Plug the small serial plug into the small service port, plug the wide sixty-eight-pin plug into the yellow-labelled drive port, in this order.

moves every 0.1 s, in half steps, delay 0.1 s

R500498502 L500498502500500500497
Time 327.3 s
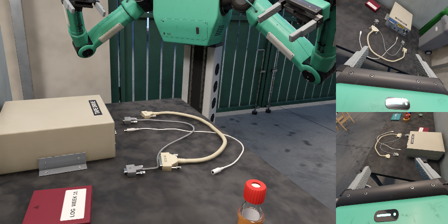C521 R427517520555546430424493436110e392560621 L569519441419553475454468583110e643557513

L490502496500502498500
L475508485498502494494
L455518472496504492500
L438526459497506488493
L426530451497508486500e475468441
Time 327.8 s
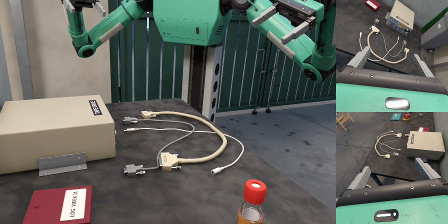C521 R427517520555546430424493436110e392560621 L562522437420556477455471584095e643554509

L420532448497510484494e459472434
R500500504 L416534446497510484500e443480431
L416532446495508484494e433486435
L416532446495508484500e423492436
L418532446495508484494e417492440
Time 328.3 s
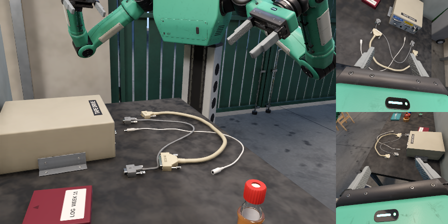C521 R427517520555546430424493436110e392560621 L542531422428567481458480589083e632548493

L418534446497508484500e410492444
L416534446497508484493e406490448
L416532446495508484500e404486452
L416532446495510484494
L418532446495510484500
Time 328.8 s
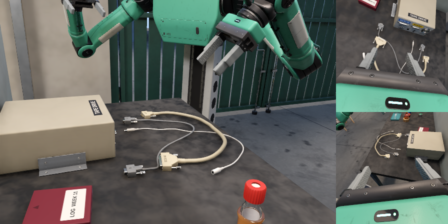C521 R427517520555546430424493436110e392560621 L519542405438577485464489593064e605544476

L418532444495508484494
L418532444495508484500
L418534446497508484495
L420532448497508484500
L424528451495508486497
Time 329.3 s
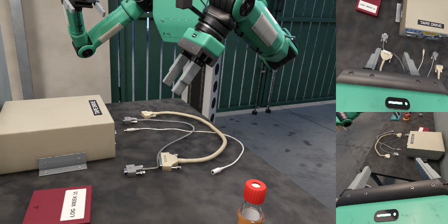C521 R427517520555546430424493436110e392560621 L500550392448585488470495595053e584536469

L440522459495506488500
L457516472496504492500
L477508485498502494500
L490502496
L498498500498500500500
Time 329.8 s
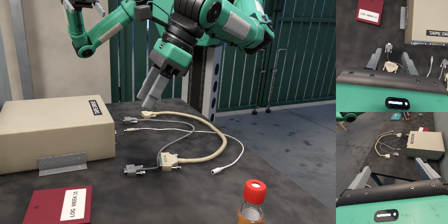C521 R427517520555546430424493436110e392560622 L488555383455589489474499597050e564524467

hold
L502498502
hold
hold
L504496504
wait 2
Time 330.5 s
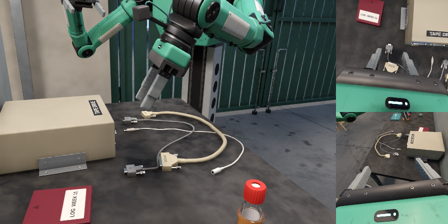C521 R426517520555546430424493436110e392560622 L488555383455588488474500597050e563524467

hold
L500500502
R502508502e500510496 L500508502e488510503
R502522502e500524496 L502522502e488524501
R502538502e502540498 L502540504e492538502
R502550500e504548502 L502550502e494542502
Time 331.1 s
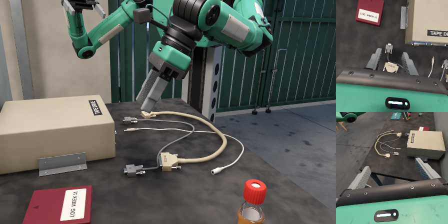C521 R427520520555546430424493436110e392562622 L488558383455588488474500597050e563527467

R502552500e504550502 L502552502e494544502
R502546502e502546500 L502544502e492542500
R502540502e500544498 L502540502e492540500
R502540502e500544496 L502540502e494540500
R502542502e500544496 L502542502e494540500
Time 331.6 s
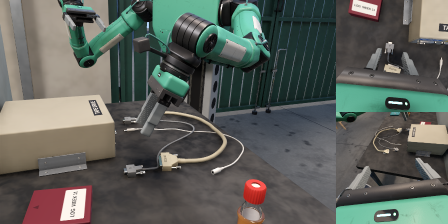C521 R427532520555546430424493436110e392574622 L488570383455588488474500597050e563539467

R500542502e500544496 L502540502e494540500
R500534502e496540492 L502534502e492538500
R502520502e494528490 L502520502e492528500
Le494508500
hold
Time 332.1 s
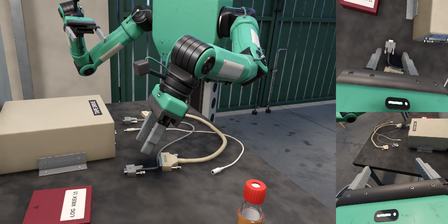C521 R427542520555546430424493436110e392585622 L488580383455588488474500597050e563550467

R502498502
hold
hold
L494520498
L486540493
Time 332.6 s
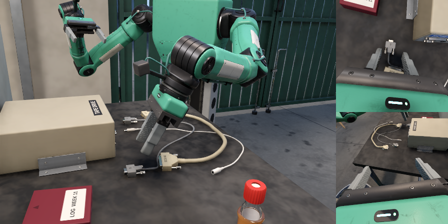C521 R427542520555546430424493436110e392585621 L488580383455588488474500597050e563550467

L480550493
L480546493
L482540493
L484532497
L492518500
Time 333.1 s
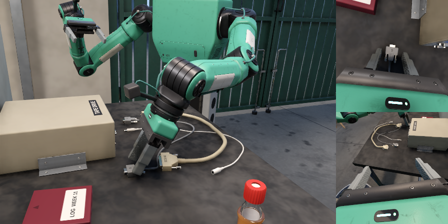C521 R427542520555546430424493436110e392585621 L483593380455588488474500597050e553548468

L500506502
hold
L502498504500498500460
L502498504500498500460
L502498504500500500462
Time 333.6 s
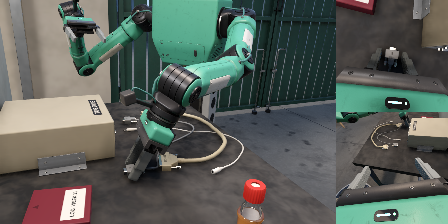C521 R427542520555546430424493436110e392585621 L482594380455588488473500596037e553548469

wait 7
L504498502
hold
hold
hold
L507482518500498502500
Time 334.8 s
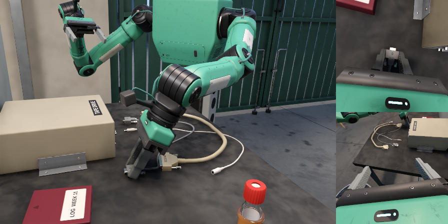C521 R427542520555546430424493436110e392585621 L482594380455588488473500596031e553548469

L512466539500494502500
L511466567500490502500
L500474590500488502500e561570515
L487490604500490500500
L478498599502492500500
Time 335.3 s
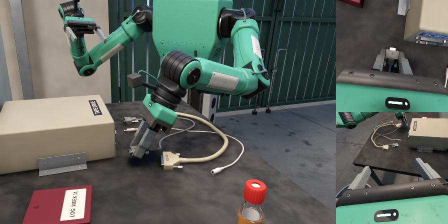C521 R427542520555546430424493436110e392585622 L482588398456588483466501594031e569564471

L475504577502494500500
L478504553
L487502529
L495500512
hold
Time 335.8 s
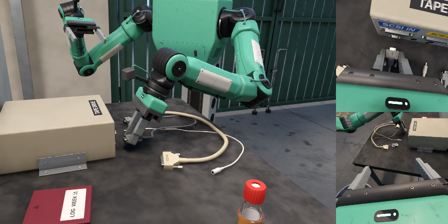C521 R427542520555546430424493436110e392585621 L478590410456588482463500593031e571569474

hold
hold
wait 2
L500498500
hold
hold
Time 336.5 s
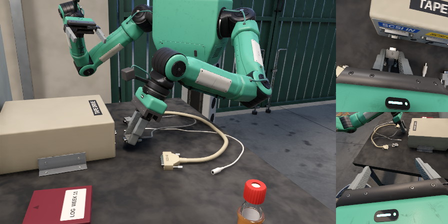C521 R427542520555546430424493436110e392585622 L477590409456588483463500593031e571569473

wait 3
L492498496
L480498491
L478496493
L482496495
L486496495
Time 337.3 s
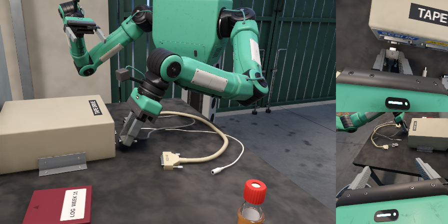C521 R426542520555546430424493436110e392585622 L474590408456588483463500593031e567567473

L488498495
L488498495
L484498495
L482498493
L480498493
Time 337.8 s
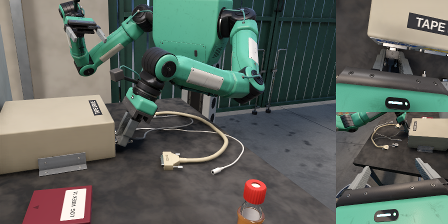C521 R427542520555546430424493436110e392585621 L472590407457589483463500593031e564566473

R500500500 L484498493
hold
R498500500 L482498493
hold
L482498495
L490498498
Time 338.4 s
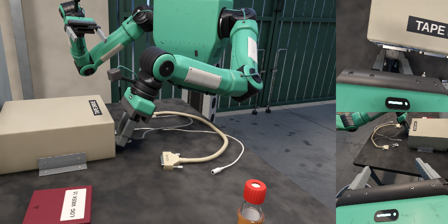C521 R427542520555546430424493436110e392585621 L471590407458589484464499593031e562565473

L496498500
L502498502
L504498502
R502498502
R504498502 L504498502
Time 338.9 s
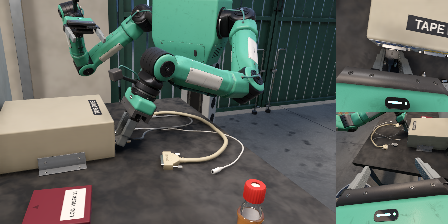C521 R426542520555546430423493436110e392585622 L471590407456588483463500593031e565566473

L506498502
hold
L502498502
hold
hold
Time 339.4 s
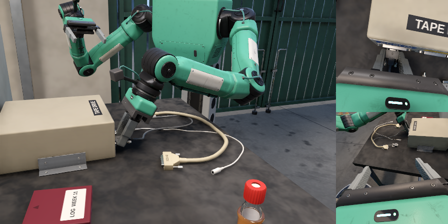C521 R427542520555546430424493436110e392585622 L471590407456588482463500593031e565567473

L502498502
L502498502500500500517
hold
hold
hold
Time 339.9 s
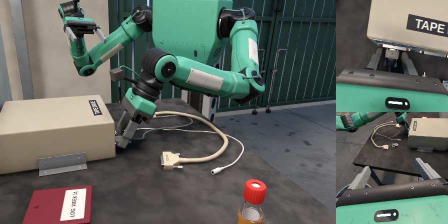C521 R427542520555546430424493436110e392585622 L471590407456588482463500593048e565566473

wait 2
L512480505
L526460509
L542442506500502500500
L556438501502506500513
L571450485502514500500
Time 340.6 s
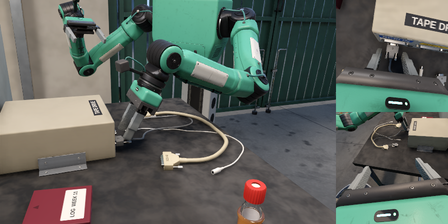C521 R426542520555546430424493436110e392585622 L475583408456588483464500593048e569565472

L583472472500520498512
L588494458500524498500
L586506452500526498510e530484493
L580512454500524498500e520486495
L572512459500522498504
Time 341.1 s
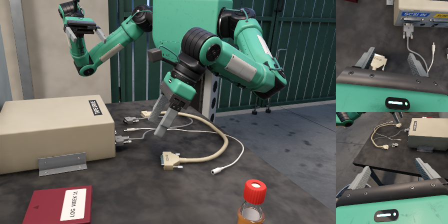C521 R427542520555546430424493436110e392585622 L496577400454589491481500598082e581560469

L557508469500516500500
L541506478500512500500
L521504489
hold
hold
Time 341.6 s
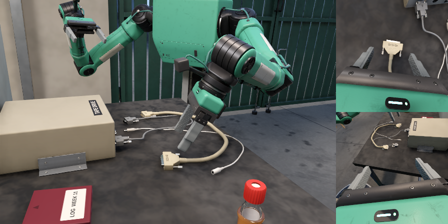C521 R427542520555546430424493436110e392584622 L509580392454589497494500600086e584557468

L502496504
hold
L502498502
L498502502
L490520504
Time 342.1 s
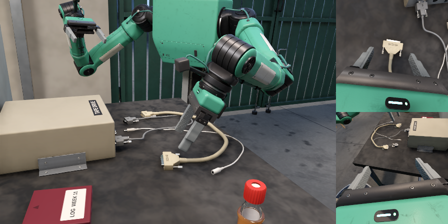C521 R427542520555546430424493436110e392584622 L509580392454589497494500600086e584557468

L484538505500498498500
L480550505
L478548503
L480542503
L484534501
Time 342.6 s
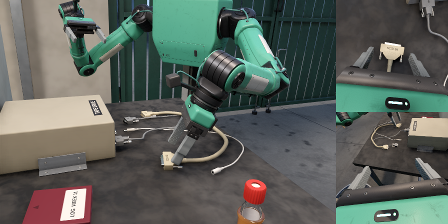C521 R427542520555546430424493436110e392584622 L505589393455589497493500600086e582560469

L492520502
L496506502
hold
L502496502500500500460
L502498502500500500460
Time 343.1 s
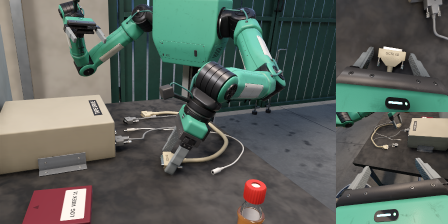C521 R427542520555546430424493436110e392584622 L502594393455589497493500600086e579562469

L502498502500500500460
L500498502500500500460
L500498502500500500490
L502498502500500500490
L502498502500500500490
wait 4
L500478506500498498500
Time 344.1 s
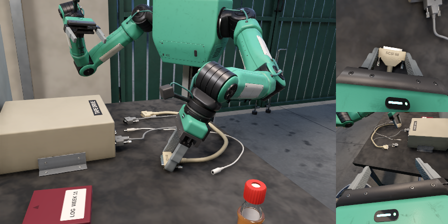C521 R427542520555546430424493436110e392584622 L502594393455589497493500600063e580561469

L500454510
L497428514502498494500e488472489
L495410518504498492500e478466489
L489400524502496490500e479456485
L485398531502494490500e479454485
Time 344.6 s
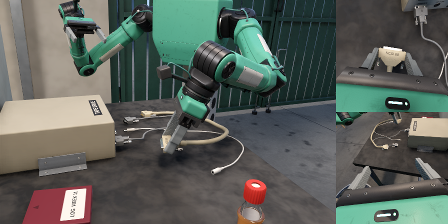C521 R427542520555546430424493436110e392585622 L501579396459591498491498600063e578555467

L476404539502490492500e474462489
L466410547502488492500
L456422554502486492500
L445432560502484494500
L437456565500482496500
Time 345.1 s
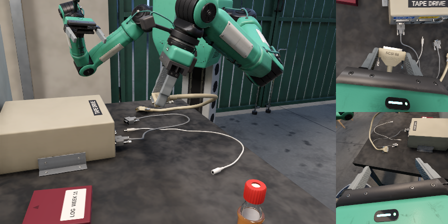C521 R427542520555546430424493436110e392585622 L492556407466594495481498598063e571547465

L433480569500482496500
L431510569500482498500
L435536565500484502500e463538516
L450566550498488508500e483562521
L464582536495494512500e501572524
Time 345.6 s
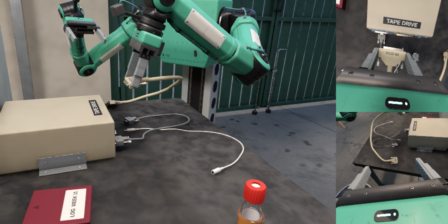C521 R426542520555546430424493436110e392585622 L474558423468594489466500594063e563554468

L479588521495496514500
L487584513495498514500
L496566508497500512500
L498546506498500508500
L500520502
